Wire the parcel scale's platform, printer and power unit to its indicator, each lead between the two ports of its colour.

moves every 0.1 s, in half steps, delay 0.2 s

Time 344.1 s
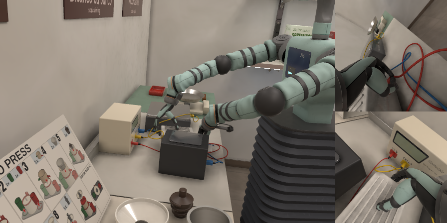C519 R510624556540588475408540497066t513500605i518579605m504580605e569557615 L546637558481598499517502401000t514470591i516455592m505463553e584561476

R510498502 L494496499
R509498500m500494500 L492496499i502511493
R509498500m499492500 L488496497m500499500
R509498500i499496501 L486494496
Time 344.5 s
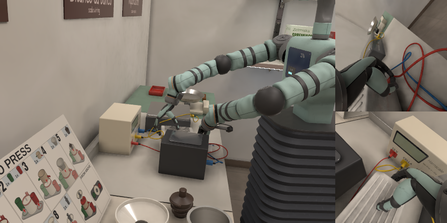C519 R510624557539589475408540497068t513500605i518580605m504582605e569557616 L546637558481598499516502401000t515469591i516456592m505463553e583561477

Rm499490499 L490496498
Ri499494501m500489499
Ri500493501m500488499
Ri500492501m500487500
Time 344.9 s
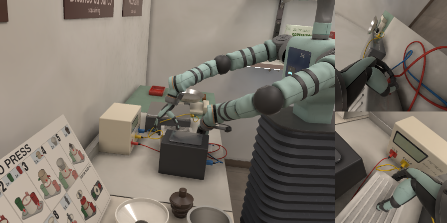C519 R510624557539589475408540497070t513500605i518582605m503583605e569557616 L544637558481598499516502401000t516469591i517456592m505462553e583560477

Ri500491501m500486500
Ri500490501m500485500
Rm500484500 L496494498t501485491i502514490
R513498499i500489502m500483500 L493492497t501484491
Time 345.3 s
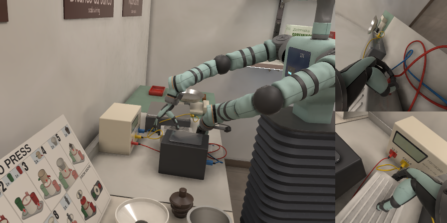C519 R510624557539589475408540498070t513500605i518582605m503583604e569557617 L544637558481598499516502401000t516469591i517456592m505462553e583560477

R516498498i500488502m500483500 L490492498
Rm500481500 L486492496
R516500498i499485502
Ri499484501m500478499 L491492496499498502500
